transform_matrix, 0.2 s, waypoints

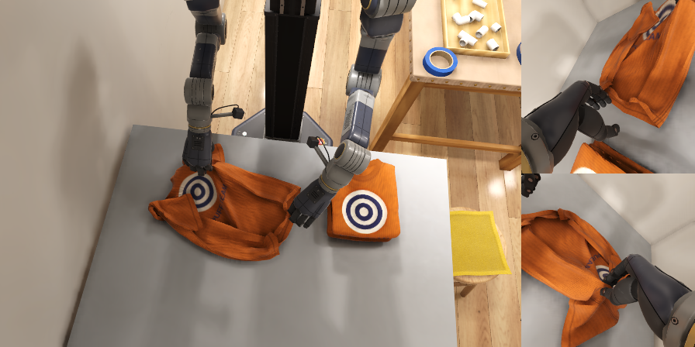R 375 -188 875, 0 0 -100, 100 0 0, 0, tips 15 37 125, 21 51 126, 5 52 126, -12 47 122, -27 49 109. L 458 98 855, 0 0 -100, -73 68 0, 46, tips 15 -16 124, 21 -77 125, 4 -77 125, -13 -78 121, -28 -79 109. Base. Camera 797 34 1890, -38 -6 -92, -13 99 -1
right matrix: 0.000 1.000 -0.002 0.375 1.000 0.000 0.000 -0.188 0.000 -0.002 -1.000 0.875; gripper: 0.000; thumb: 0.015 0.037 0.125; index: 0.021 0.051 0.126; middle: 0.005 0.052 0.126; ring: -0.012 0.047 0.122; little: -0.027 0.049 0.109
left matrix: -0.682 -0.732 -0.005 0.458 -0.732 0.682 -0.005 0.098 0.007 0.000 -1.000 0.855; gripper: 0.046; thumb: 0.015 -0.016 0.124; index: 0.021 -0.077 0.125; middle: 0.004 -0.077 0.125; ring: -0.013 -0.078 0.121; little: -0.028 -0.079 0.109
base: 0.000 0.000 0.000

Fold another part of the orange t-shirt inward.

right matrix: 0.000 1.000 -0.003 0.374 1.000 0.000 0.000 -0.177 0.000 -0.003 -1.000 0.886; thumb: 0.022 0.082 0.097; index: 0.018 0.024 0.111; middle: 0.005 0.038 0.118; ring: -0.012 0.048 0.122; little: -0.027 0.050 0.109
left matrix: -0.566 -0.824 -0.007 0.457 -0.824 0.566 0.003 0.091 0.002 0.008 -1.000 0.862; thumb: 0.015 -0.015 0.125; index: 0.021 -0.076 0.125
